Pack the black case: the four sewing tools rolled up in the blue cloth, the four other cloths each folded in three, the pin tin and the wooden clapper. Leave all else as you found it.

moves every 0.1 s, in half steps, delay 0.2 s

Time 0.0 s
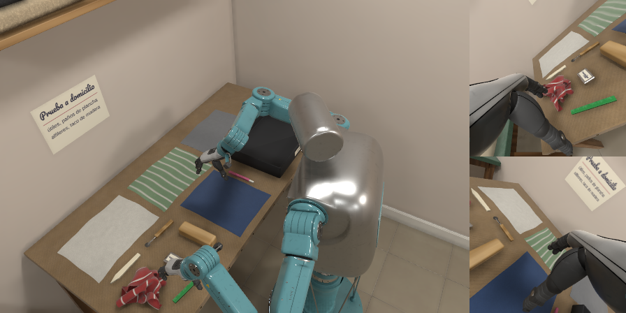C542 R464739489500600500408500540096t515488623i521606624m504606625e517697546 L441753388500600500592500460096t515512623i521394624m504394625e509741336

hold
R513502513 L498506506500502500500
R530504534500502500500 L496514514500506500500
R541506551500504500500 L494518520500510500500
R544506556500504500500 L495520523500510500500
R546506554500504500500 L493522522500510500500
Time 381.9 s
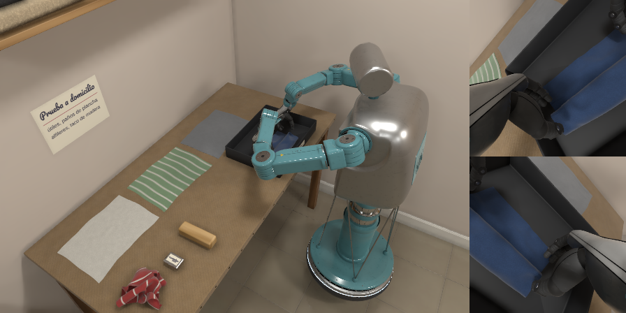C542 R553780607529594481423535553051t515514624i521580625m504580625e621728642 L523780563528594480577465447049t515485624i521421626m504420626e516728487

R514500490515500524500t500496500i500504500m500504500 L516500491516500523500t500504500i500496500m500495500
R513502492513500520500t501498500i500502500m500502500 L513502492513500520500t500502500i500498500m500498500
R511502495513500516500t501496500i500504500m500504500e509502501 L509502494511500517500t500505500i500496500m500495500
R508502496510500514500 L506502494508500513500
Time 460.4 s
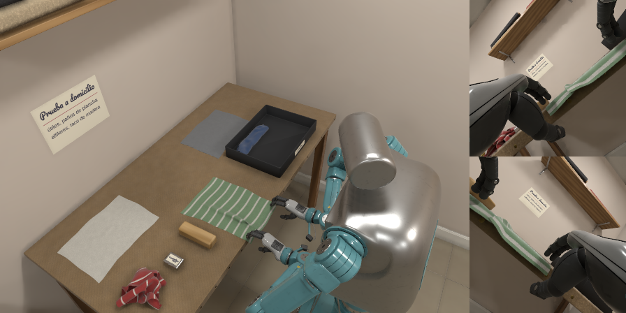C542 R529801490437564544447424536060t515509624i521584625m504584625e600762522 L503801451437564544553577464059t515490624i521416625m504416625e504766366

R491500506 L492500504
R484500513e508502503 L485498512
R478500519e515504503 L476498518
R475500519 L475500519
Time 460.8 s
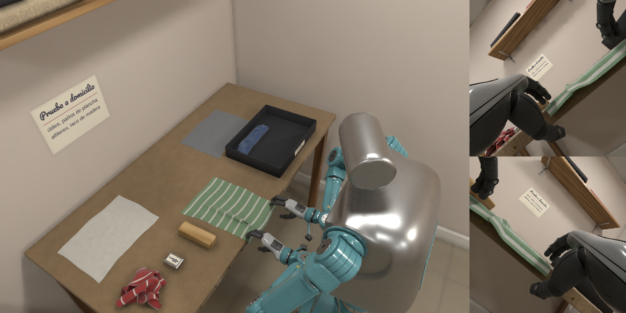C542 R528801491437564544447423536060t515509624i521584625m504584625e600762522 L502801452437564544553577464059t515490624i521416625m504416625e504766366

R473498518 L475500519
R475498517 L477498521
R481498514 L480498516
R488498511t500502500i500498500m500498500 L488498511t501498500i500502500m500502500
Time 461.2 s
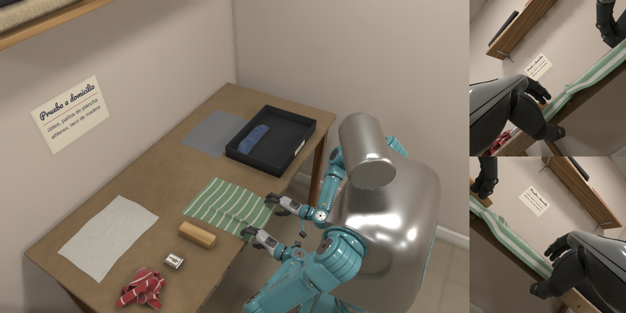C542 R523801495437564544447424536060t515509624i521584625m504584625e601762523 L496801456437564544553577464059t515490624i521416625m504416625e502765368

R494498506t501505500 L495498504t501496500i500503500
R499498502t500502500m500498500 L500496500t500498500i500502500m500502500
R501496498t500502500i500499500 L502496497t500498500i500501500
R504496498t500506500i500496500m500497500 L504496498t500494500i500504500m500502500
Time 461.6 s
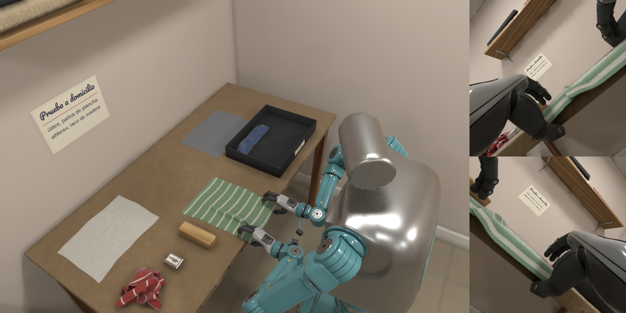C542 R520800497437564544447424536055t515512624i521582625m504583625e600761524 L494800458437564544553577464055t515488624i521418625m504417625e501764369

R504496498t500504500i500495500m500495500 L504496498t500496500m500505500
R505496496t500503500i500497500m500498500 L504496498m500502500
R505496496i500498500m500498500 L504496498i500502500m500502500
R504496498t500504500i500495500m500495500 L504496498t500496500i500505500m500505500
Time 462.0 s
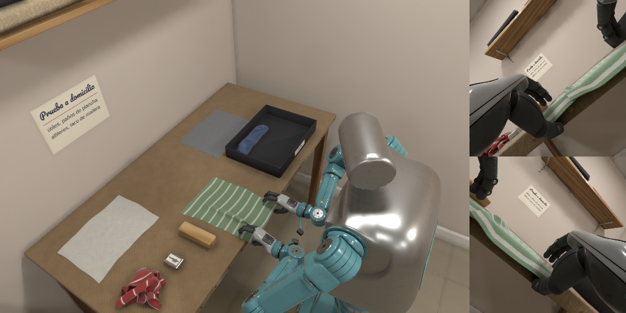C542 R521799496437564544447424536047t515516624i521578625m504579626e601760524 L495799458437564544553577464048t515484624i521421625m504421625e501764369

R504496498 L504496498
R504496498t500504500i500495500m500495500 L502496497t500496500i500505500m500505500
R504496498t500504500i500496500m500495500 L503496495t500496500i500504500m500505500
R504496498m500499500 L505496496i500502500m500501500
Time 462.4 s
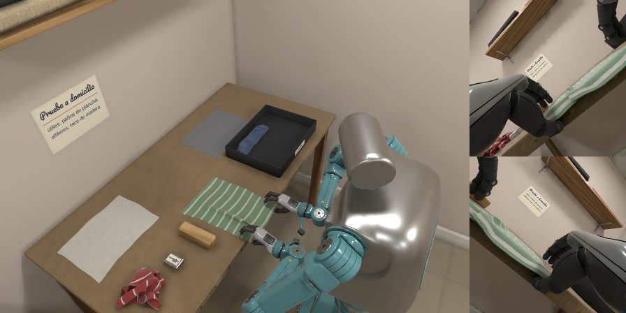C542 R522798496437564544447424536039t515520624i521574626m504574625e601761524 L496799457437564544553577464040t515481624i521426625m504425625e501764368

R504496498t500507499i500495499m500497499 L504498498t500493498i500505499m500502499
R504496498t500503500i500495500m500495500 L504498498t500497500i500504500m500505500
R502496497t500504500i500496500 L504498498t500497500i500504500
R502498497t500503500i500496500m500495500 L504496498t500498501i500503501m500504501
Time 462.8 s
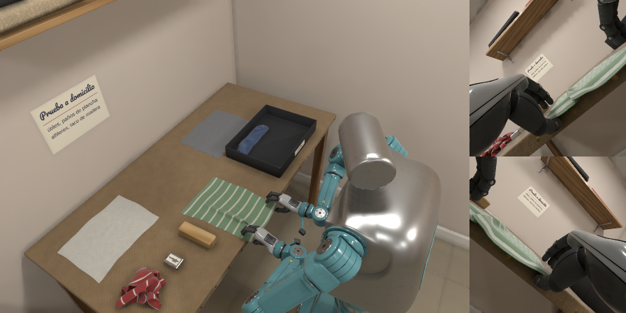C542 R523798495437564544447424536029t515525624i521568625m504570625e601761524 L496798456437564544553577464030t515475624i521431625m504429625e501764368

R504498498t500504500i500496500m500495500 L504496498t500497500i500504500m500505500
R504498498t500504500i500495500m500495500 L504498498t500496500i500505500m500506500
R504498498t500504500i500497500m500496500 Lt499496500i500505500
R504500498t499504500i500496500m500496500 L502498497t499496500i500505500m500505500
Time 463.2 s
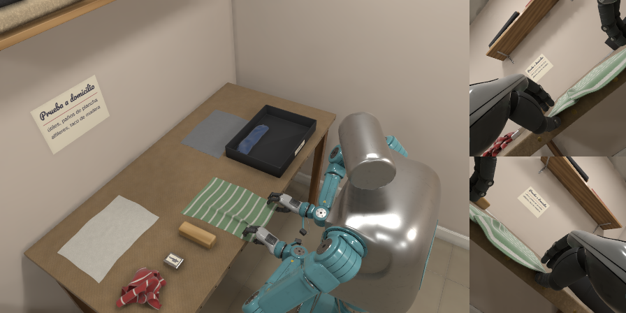C542 R524797495437564544447424536020t516529624i521563625m504564625e602761524 L497797456437564544553577464022t516472624i521436625m504435626e502764368

R505500496t499504500 L504498498t500496500
Rt500501500i500499500m500499500e496498499 L504498498t500496500i500504500m500504500e496496502
R504498498t501505499i500496499m500497499 Lt500496500
Rt500504500i500497500m500497500 L501500498t500499500
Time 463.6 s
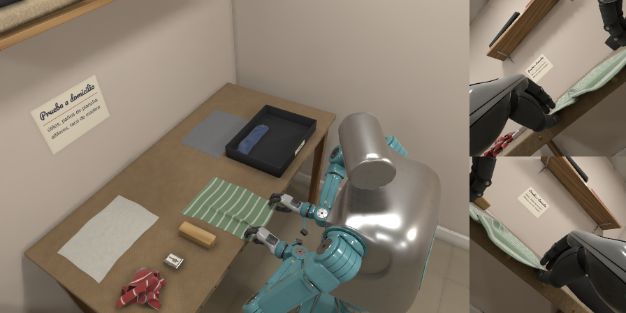C542 R524797494437564544447424536011t515534624i521559625m504559625e602761524 L498797455437564544553577464011t515467624i521441625m504441626e502764367

R501500498t500503499i500498499m500499499 Lt500495499i500504499m500503499
R501500498t500499500i500500501m500499500 Lt500499500i500502500m500501500
Rt500501500i500499500 Lt500495499i500504499m500502499
Rt500505499i500496499m500498500 Lt500500501i500501500m500502500
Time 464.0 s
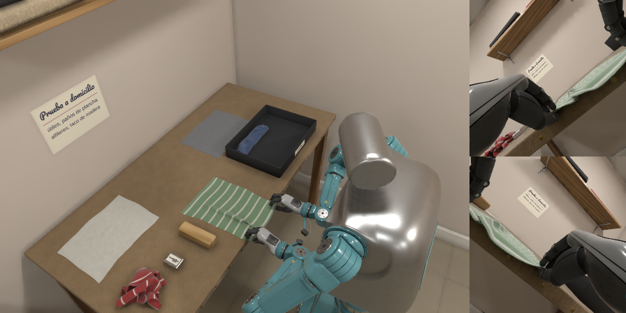C542 R525797494437564544447424536004t515537624i521556625m504557625e602761524 L498797455437564544553577464003t515463624i521445625m504444625e501764368

Rt501510497i500493497m500497499 L503498499t500497500i500504500m500505500
R501500498t501511496i500493497m500496498 Lt500496500i500504500
L500500500t500495500i500505499m500505500
Lt500494500i500506499m500506500
Rm500499500 Lt500494499i499504499m500503499
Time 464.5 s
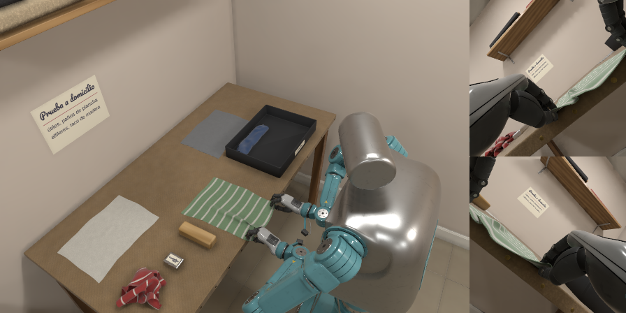C542 R525797494437564544447424536000t516541623i521553624m504554624e602761524 L498797455437564544553577464000t515462625i521447626m504448626e501764368

Lt501488496i499508497m501505497
Lt501482494i498512496m501507496
Lt501481493i499513495
hold
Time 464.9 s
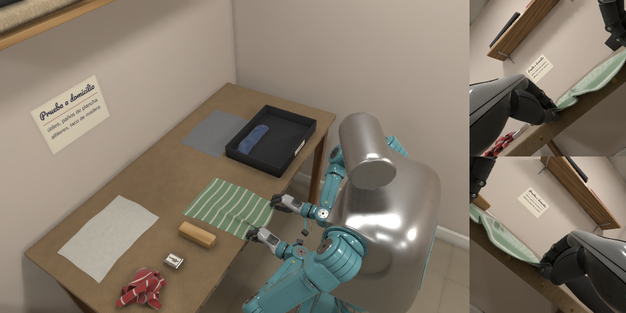C542 R525797494437564544447424536000t516541623i521553624m504553624e602761524 L498797455437564544553577464000t516462626i522448626m504449626e501764368

hold
Lt501483494
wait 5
R498492503 L497492501
R496482507 L494484501
R494476508 L491476503
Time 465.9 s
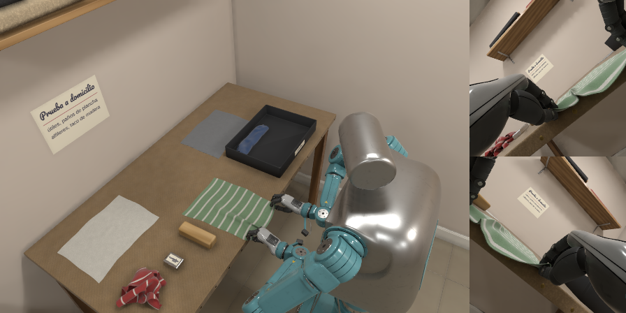C542 R525797494437564544447424536000t516541623i521553624m504553624e602761524 L498797455437564544553577464000t515461625i524449626m504451626e501764368

R492472509 L488472504
R492468509 L488468504
R491466511e493482514 L487466506
R487464513e490480515 L484464509
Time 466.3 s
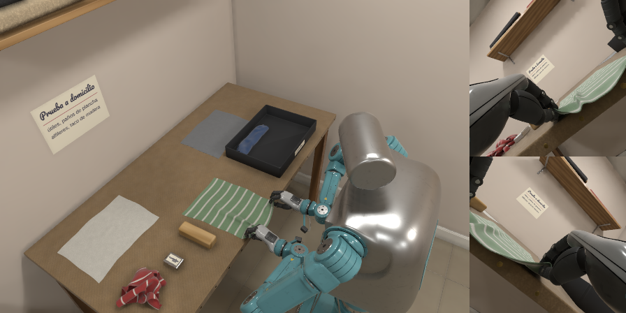C542 R524792495437564544447424536000t516541623i521553624m504553624e602759526 L497792456437564544553577464000t515460625i524449626m504451626e500762367

R484462513e490480515 L481462511e479480506
R479458517e493478514 L477458513e477476506
R475454519e492474516 L473454516
R471450522e489472517 L469450518
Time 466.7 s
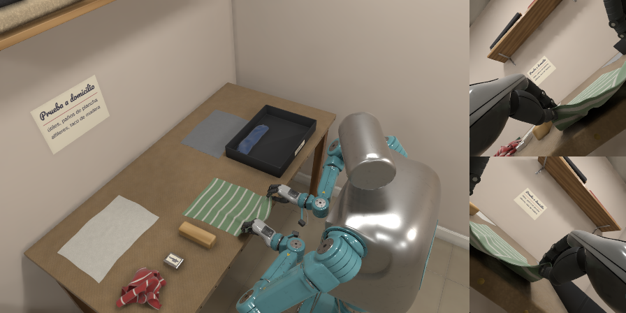C542 R521784498437565544447424537000t516541623i522553624m504553624e600755529 L493785457437564544553577464000t515460625i524449626m504451626e496759367

R470448523e489470517 L466448518
R467446524e489470517 L465446520
R467444524e487468516 L464444522
R467444524e487468516 L464444522
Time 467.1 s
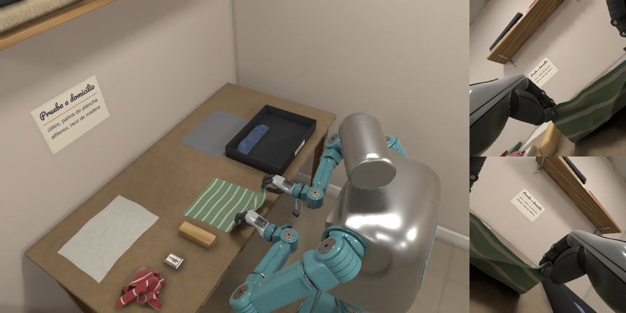C542 R515774502437565544447424537000t516541623i522553624m504553624e598749533 L487774461437564544553577464000t515460625i524449626m504451626e492754369

R467444524e488466514 L467442521
R468442522499500502500e489466512 L470442521
R472442520e488468511 L471442519
R477444516e489470509 L476444515
